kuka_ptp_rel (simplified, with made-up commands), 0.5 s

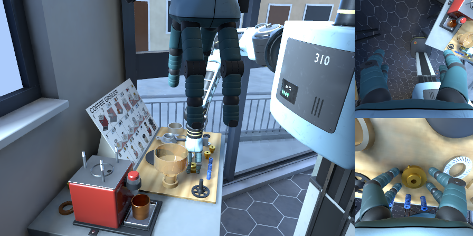R joints 71 88 -129 119 -129 43 -31, 240 -376 19, 0 0 -100, -18 -98 0, 56, tips 19 -36 131, 19 36 131, -19 36 131, -19 -36 131. L joints 142 43 -109 107 -50 97 -30, 383 151 506, 0 0 -100, 0 -100 0, 112, tips 19 66 131, 19 -66 131, -19 -66 131, -19 66 131. Torso joints 785. Base. Camera 460 435 605, -17 -89 -42, -98 17 3

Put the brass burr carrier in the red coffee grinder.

R: PTP_REL {A1 -0.10, A2 -0.15, A3 0.04, A4 -0.14, A5 0.00, A6 -0.09, A7 0.07}
R: GRIP(32.6)
R: SET_thumb({thumb_x 0.0, thumb_y 13.2, thumb_z 0.2})
R: SET_index({index_x 0.0, index_y -12.9, index_z 0.0})
R: SET_middle({middle_x 0.0, middle_y -13.3, middle_z 0.2})
R: SET_ring({ring_x 0.0, ring_y 12.3, ring_z 0.2})
